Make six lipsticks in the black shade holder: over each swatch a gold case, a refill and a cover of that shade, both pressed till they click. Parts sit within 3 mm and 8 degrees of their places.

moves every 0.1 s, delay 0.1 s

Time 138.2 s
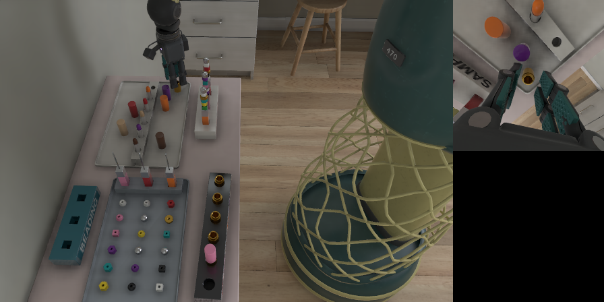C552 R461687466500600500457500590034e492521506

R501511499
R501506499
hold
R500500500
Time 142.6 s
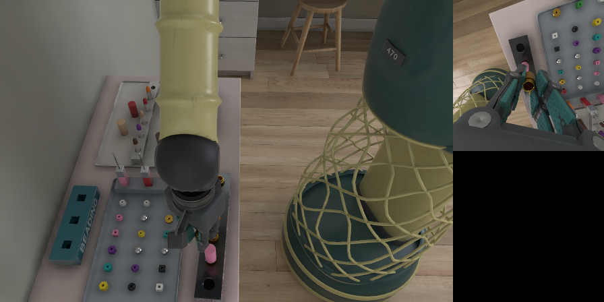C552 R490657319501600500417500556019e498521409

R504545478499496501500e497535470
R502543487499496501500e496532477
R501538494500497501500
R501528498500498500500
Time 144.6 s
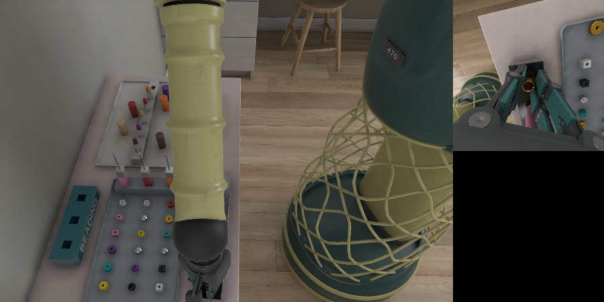C552 R491686311500600500413500549019e496542394

hold
hold
hold
R500499500
R500493500
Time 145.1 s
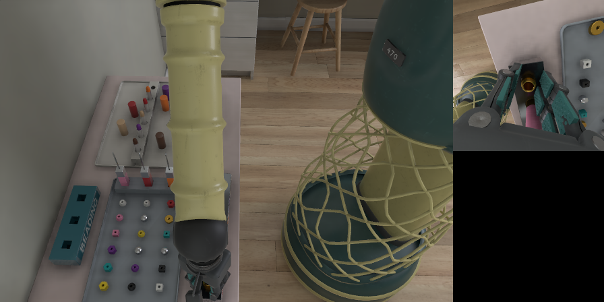C552 R491686311500600500413500549034e496542394

R500483500
R500467500500501500500e502479512
R499455502500503500500e503472517
R496450510500506500500e503466523
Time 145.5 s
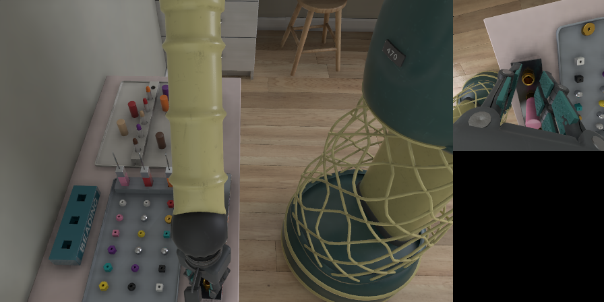C552 R491676311500600499414500550034e497533399

R492452519501509500489e503464528
R488462531501510500500
R484474542500510499500
R481484548500511499500e494478540
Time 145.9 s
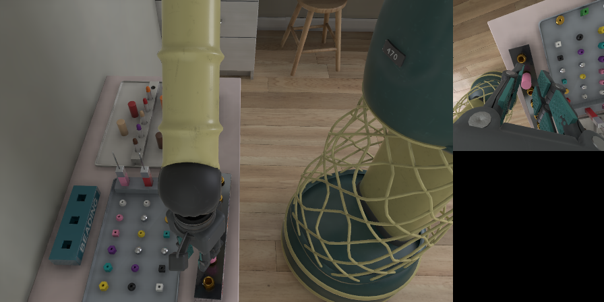C552 R487658322499600500421500561023e498519413

R480492552501511499500e494483538
R480498552501510500500e494486536
R480500551501510500500
R480500551500511500500
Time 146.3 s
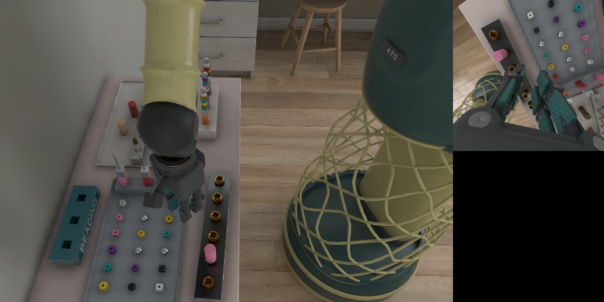C552 R479655344500600500431500573023e495512429

R480500551500511500500e497490535
R481499551501510500500e497492536
R481499551501510500500e498492535
R480500552501510500500e499493534
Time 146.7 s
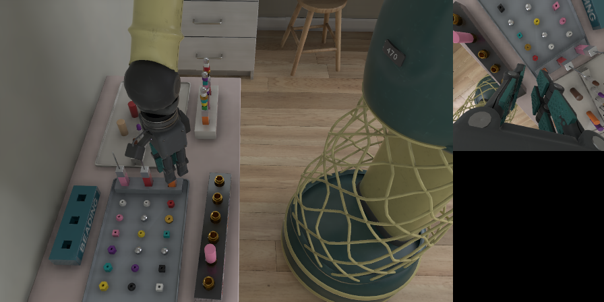C552 R470655367500600499444500583023e494508445

R480500551501510500500e499494534
R481500551501511500500e500495535
R480500551501511500500
R480500551500510500500
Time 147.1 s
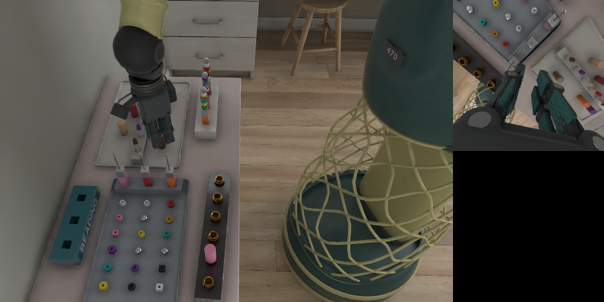C552 R461655389500600500458500591023e494505461

R481500551500510500500
R481500552501510500500e502499535
R480500551501510500500e502501535
R481504550501511500500e502503532
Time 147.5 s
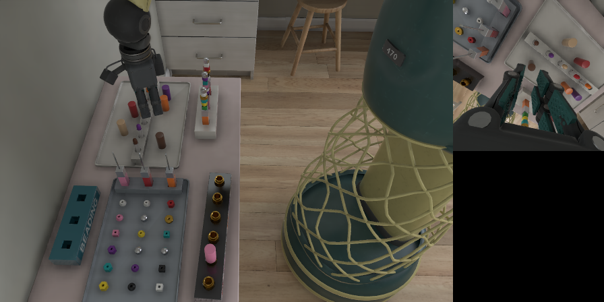C552 R452655412500600499472501596023e495505477

R481509549501511500500e500506528
R482518546501510500500e496510522
R485527541501510501500e491515514
R489534529501509501500e487518502
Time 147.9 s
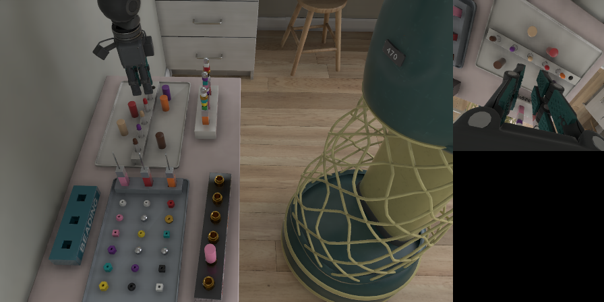C552 R444661433500600499488501599023e493510488

R493535517501508500500
R497527507501506500500
R499517502500503501500
R501507500500501501500
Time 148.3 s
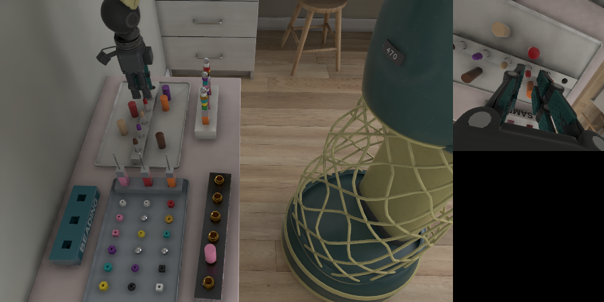C552 R441674440501600500499500600023e488517485

hold
hold
hold
hold
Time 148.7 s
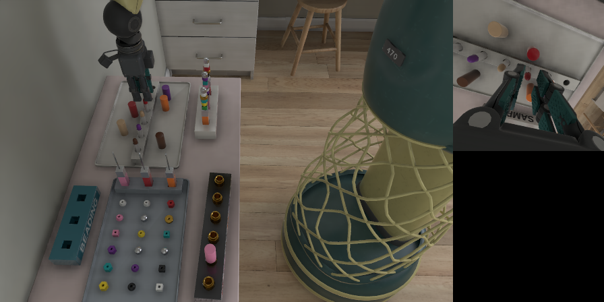C552 R441675440500600500499500600023e488517485

hold
hold
R501506499
R501512499
R501518500
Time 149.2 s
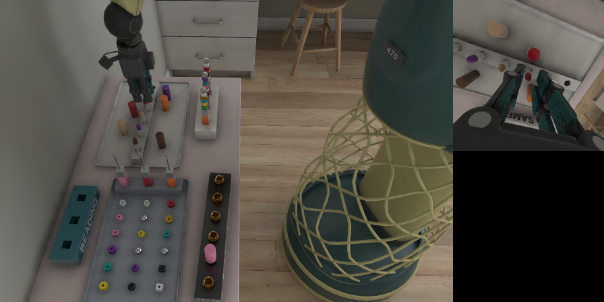C552 R442678439500600500499500600023e487518483

R500519500
R500516500
R500512499
R500506499
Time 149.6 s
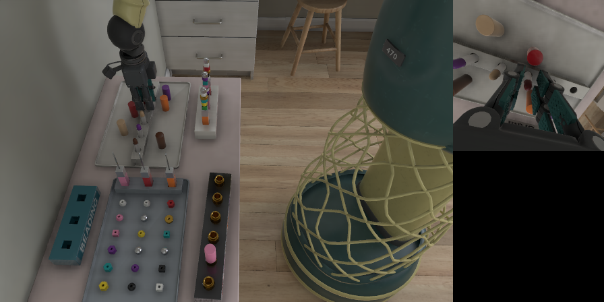C552 R441685439500600500499500600023e484523480

R501503500e499503502
hold
hold
hold
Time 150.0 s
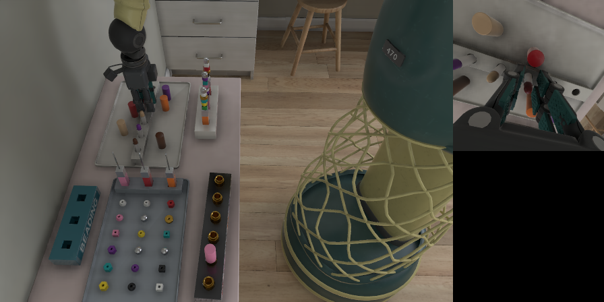C552 R442686440500600500499500600023e483524481

R500499499500500500477
hold
hold
hold
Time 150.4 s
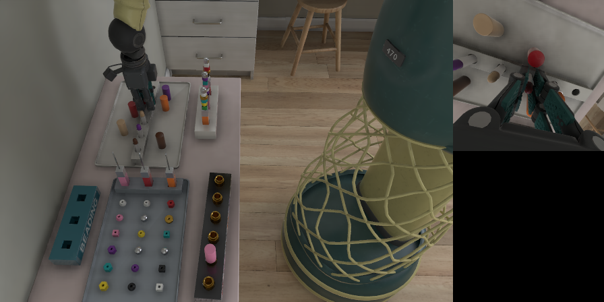C552 R441686439500600500499500600008e483524481

hold
hold
R500496500
R500489500
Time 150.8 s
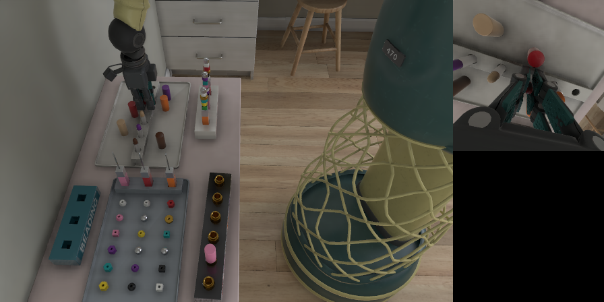C552 R441685439500600500499500600008e484523481

R501476499
R501462498
R503452494e521471514
R505450488500501500500e522471512
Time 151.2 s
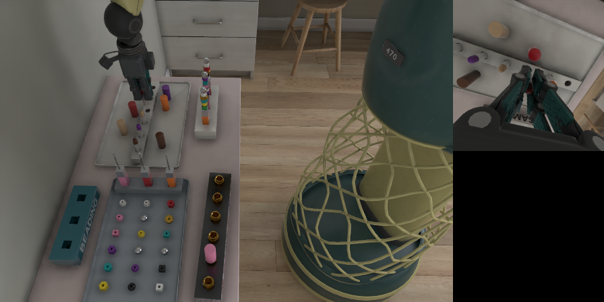C552 R442670438500600500499500600007e490514485

R507453480e521472503
R511458471500501499500e518475493
R514465463e514478483
R516473457e510483476
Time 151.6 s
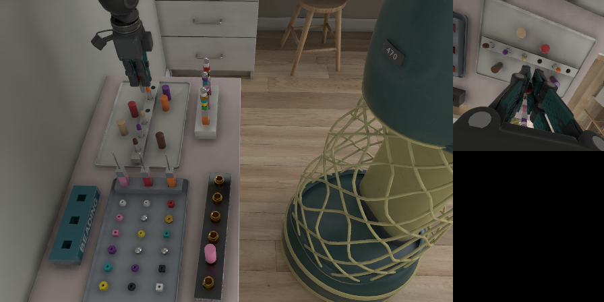C552 R446652427500600500501500600007e499502482

R518482453500501500500e507487470
R519489451e505491466
R519493450500501500500e503494464
R519497450
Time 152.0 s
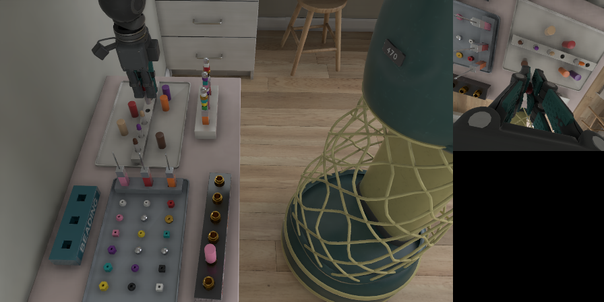C552 R455646406500600501502499600007e501497467

R519499450
R519500450499501499500
R519500450e503502464
R519500450499501500500e505502464
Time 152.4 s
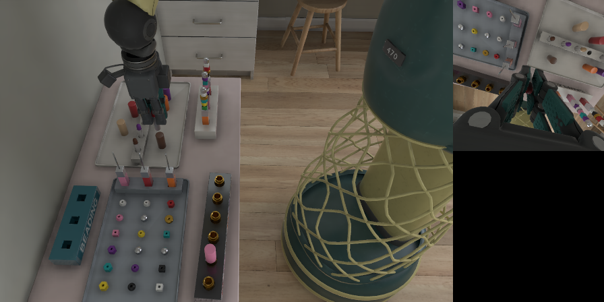C552 R463646384500600500503500600007e503497449

R519499450e506502463
R520499450500501500500e506503463
R520500450e507505464
R519500450e508505464
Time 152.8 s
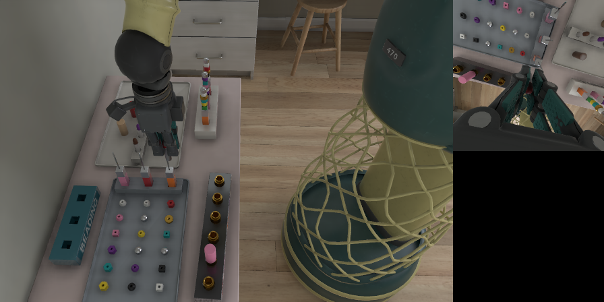C552 R472646362500600501504499600007e506498432

R519500451499501500500e509506465
R519500450e510507465
R520501450499501500500e510509465
R519503451e510510465
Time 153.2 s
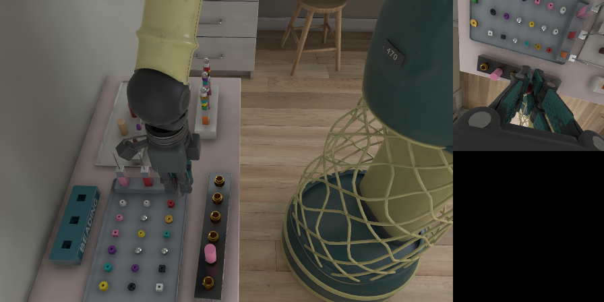C552 R480646340500600501506499600007e510501416

R519508451e509514464
R519514453500501500500e508518462
R517523457e506523462
R514533463499501501500e504527463
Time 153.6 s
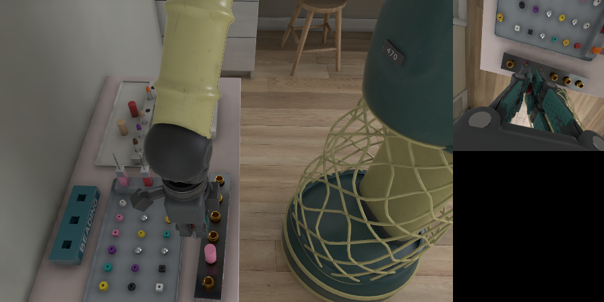C552 R488653320501600501507499600007e514509399

R511539473e496531472
R507539485e488531484
R503532493e487526491
R501522498e490518496
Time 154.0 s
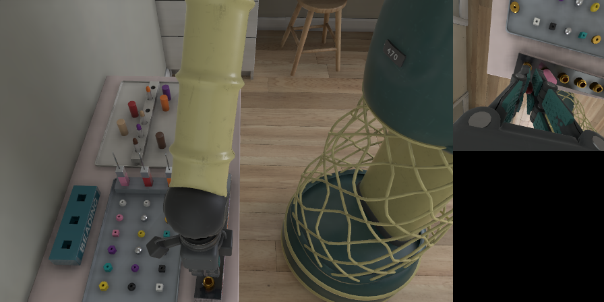C552 R491669312500600500508500600007e510523390

R500512500e494510499
R500504500500501500500e497504501
hold
R500500501500500500500
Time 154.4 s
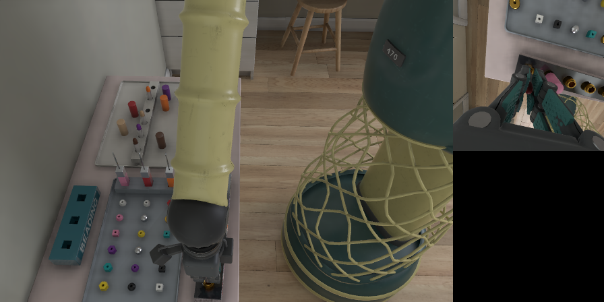C552 R491672311500600500508500600007e508525390

hold
R500502500
R500505500
R500508500
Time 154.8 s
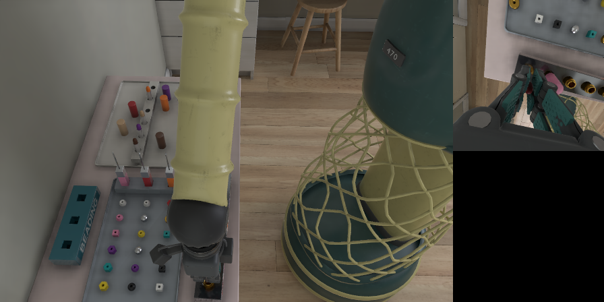C552 R491673311500600500508500600007e508526390

R500508500
R500507500
R500508500e494508501
R500510500e491511502
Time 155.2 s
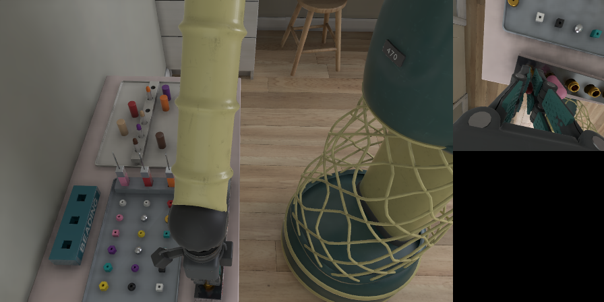C552 R491676311500600500508500600007e507529389

R500511500e492511501
R500510500e494509501
R500507500e497506500
R500505500e499504499
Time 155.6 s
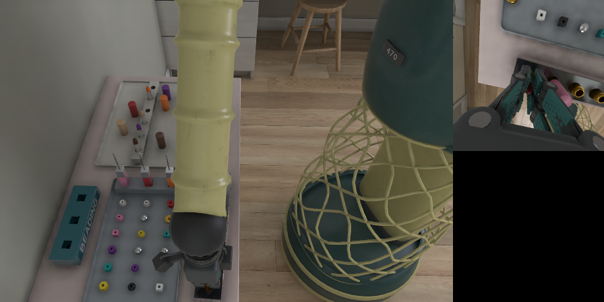C552 R491681311500600500508500600007e504533389

R500504500e500502498
R500504500e500501499
Re500502499
hold
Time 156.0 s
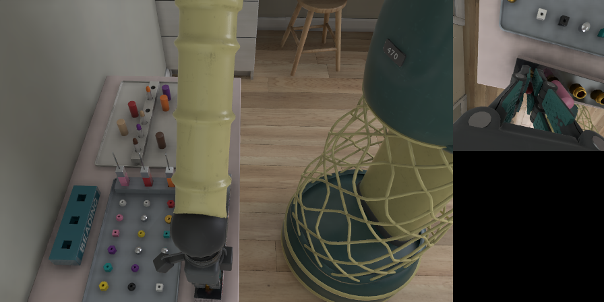C552 R491681311500600500508500600007e504533389

hold
hold
R500502500
R500501500500500500515
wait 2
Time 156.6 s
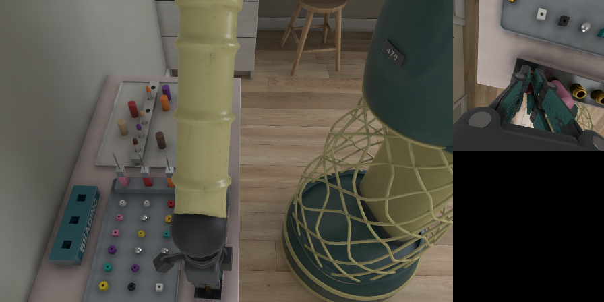C552 R491681311500600500508500600014e504533389

hold
R500498500
R500492500
R500484501
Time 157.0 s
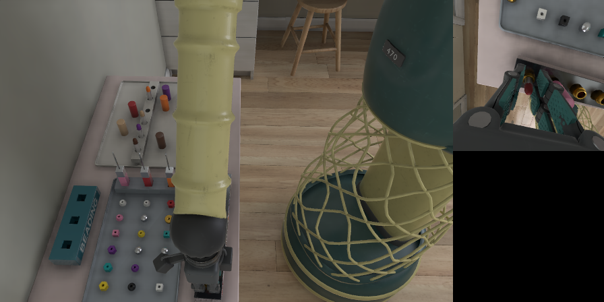C552 R491681311500600500508500600023e505532389

R500471502
R498460504e502474518
R493456511e499472525
R489459519e497472530
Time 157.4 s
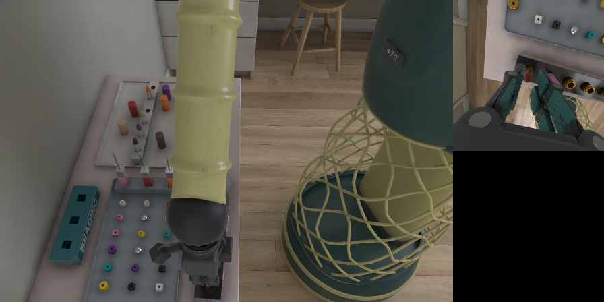C552 R490667313500600500508500600023e506522397

R483467529e494475535
R479475537e491480538
R476484542e489485538
R475491544e488489537
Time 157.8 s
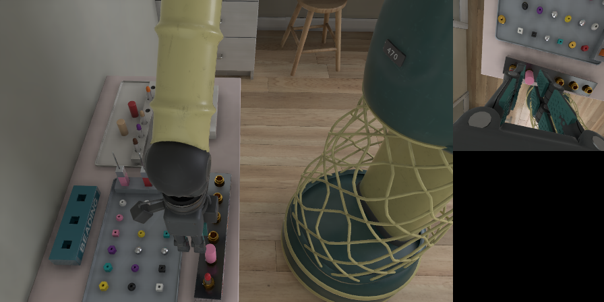C552 R483654326500600500508500600023e503512413

R475497545e487493536
R475499545e488495535
R474500545e489496535
R475500545e490497536
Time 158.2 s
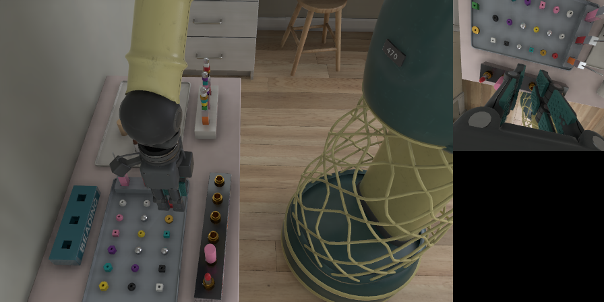C552 R472652346500600500508500600023e497509429

R475500545e491498536
R475500545e491499536
R475500545e492500536
R475500545e493501536
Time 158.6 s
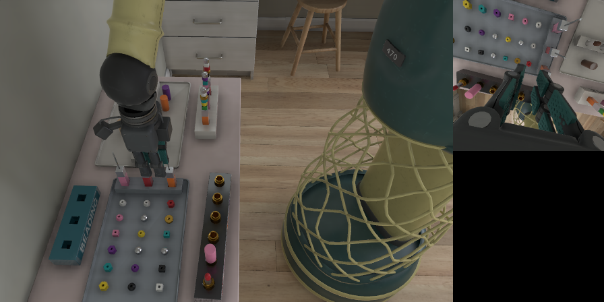C552 R461652366500600500508500600023e493509445

R475502544e493502535
R475504544e493504534
R476509543e492508531
R477516542e491511527
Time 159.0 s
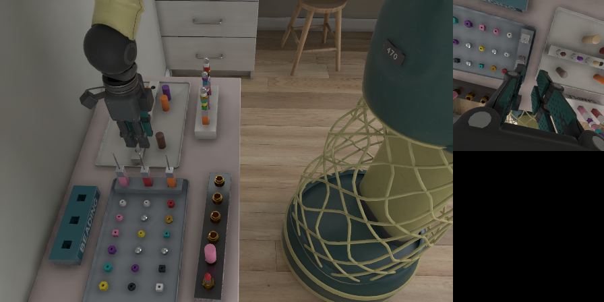C552 R449653385500600500508500600023e490511461

R480525536e489516519
R484533529e487520511
R489535520e487521502
R494533511e489520495
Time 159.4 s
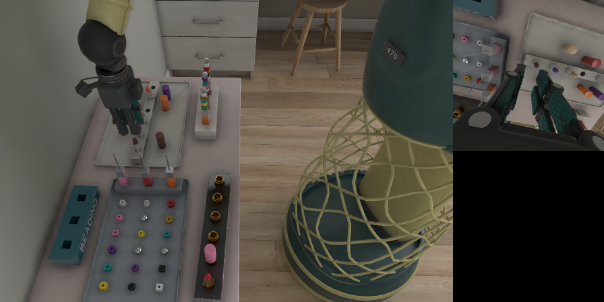C552 R441665400500600500508500600023e484520467

R499525504e492515492
R500515501
R500506500
hold
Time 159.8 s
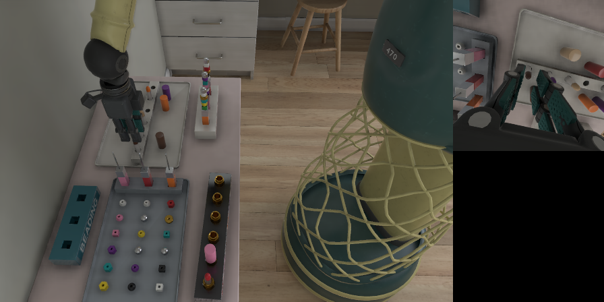C552 R440675402500600500508500600023e482524465

hold
R500506500
R500513500
R500518500
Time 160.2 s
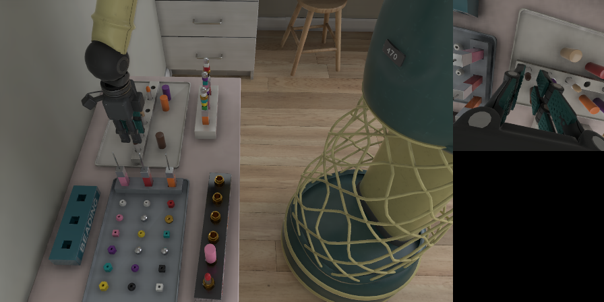C552 R440677402500600500508500600023e481526464

R501519500
R501516500
R501512500
R501507500
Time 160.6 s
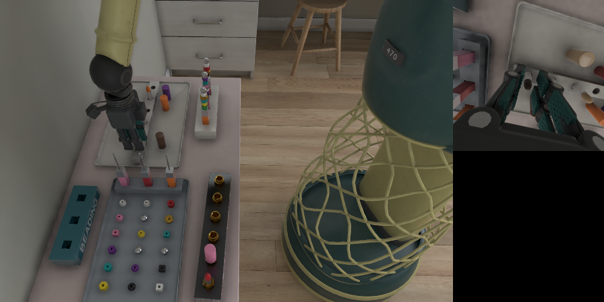C552 R440684402500600500508500600023e479530461

R500503499
hold
hold
R500499500500500500478
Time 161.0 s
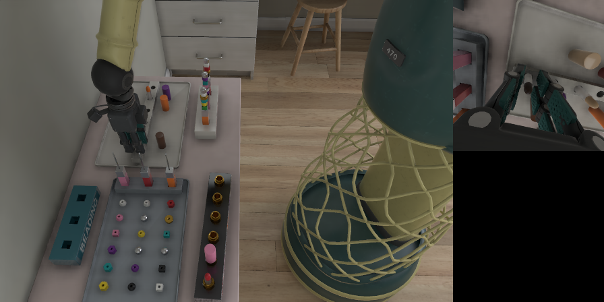C552 R440686402500600500508500600023e479531460

hold
hold
hold
R500499500
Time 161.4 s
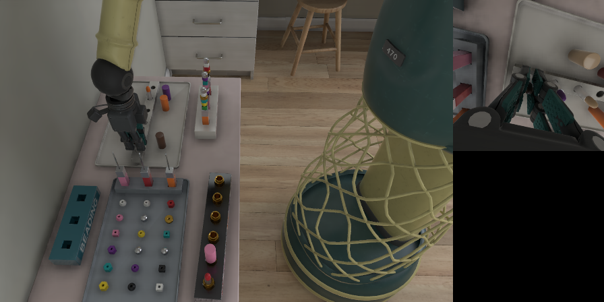C552 R440686402500600500508500600008e479531460

R500493500e501497505
R501484500e504491508
R502470499e509482511
R503459497e513475513
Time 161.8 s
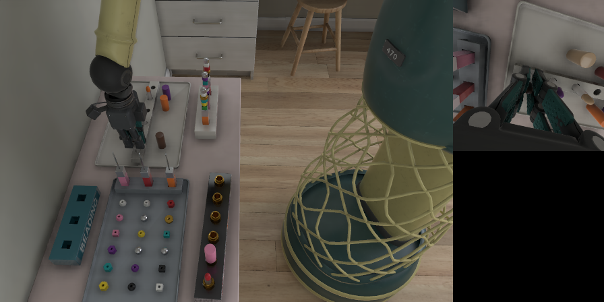C552 R440681402500600500508500600007e481526463

R505452492e516471511
R509452488e517471507
R514457482e517473501
R518463477e516476495
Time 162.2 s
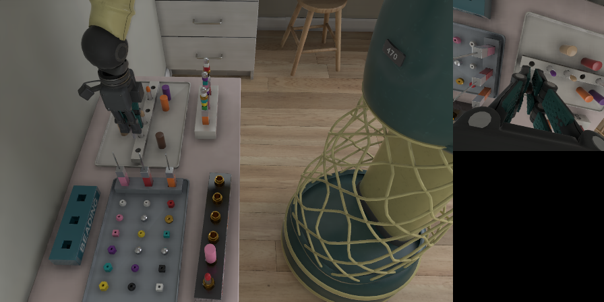C552 R443661398500600500508500600007e488514466

R523470471e515479487
R526475467e514482482
R529481463e512485477
R531487461e511488472
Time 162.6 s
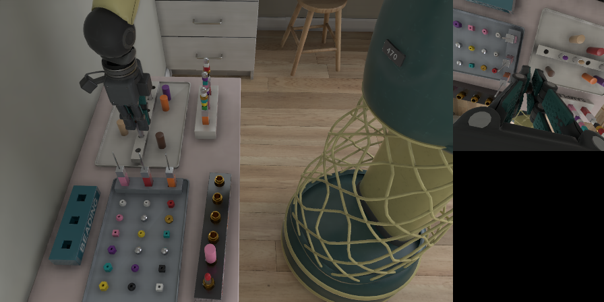C552 R453648385500600500508500600007e495505458

R532492460e511491469
R533496460e510494468
R533498459e510495466
R533500459e510497465
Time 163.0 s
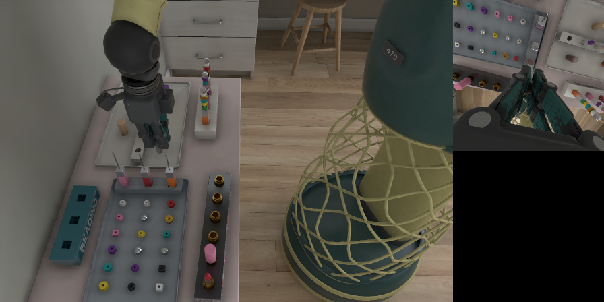C552 R468645368500600501508499600007e500502443

R533504460e510499464
R532507460e510502463
R531513461e509506461
R530520463e508511460
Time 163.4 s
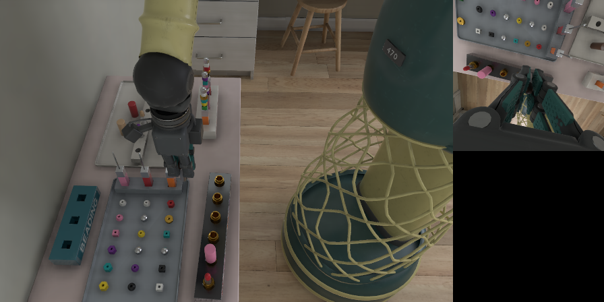C552 R482648350500600501508499600007e504502426

R525530469e505516459
R520537475e502521461
R513539484e499522468
R507535492e498521475
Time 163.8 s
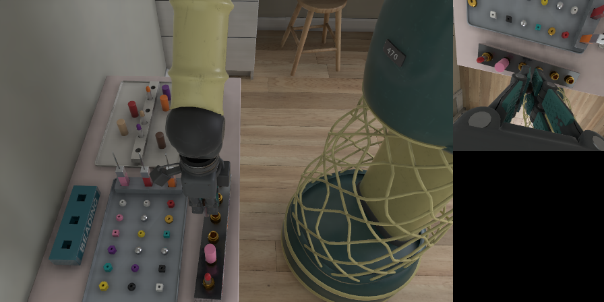C552 R492662338501600501508499600007e505511409

R503525497e498515484
R501516500e499509491
R500507500e500504496
Re500501499
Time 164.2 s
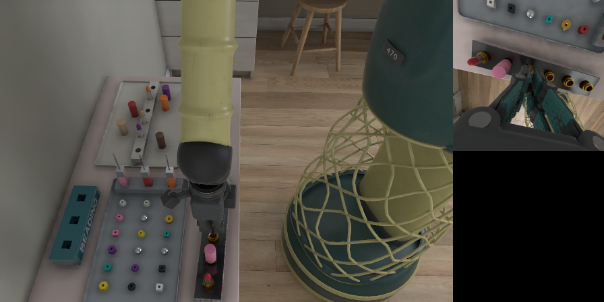C552 R493672336501600500508500600007e505516404

hold
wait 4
R500500501
hold
hold
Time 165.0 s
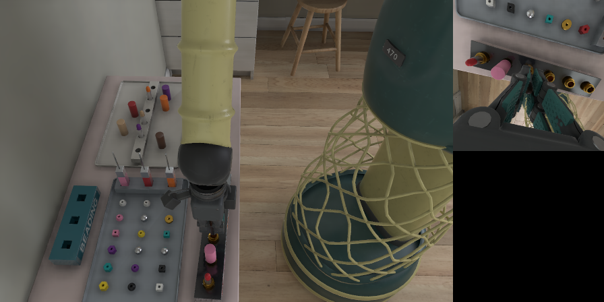C552 R493672337500600500508500600007e505516404

hold
R500503500
R500507500
R500508500
R500508500
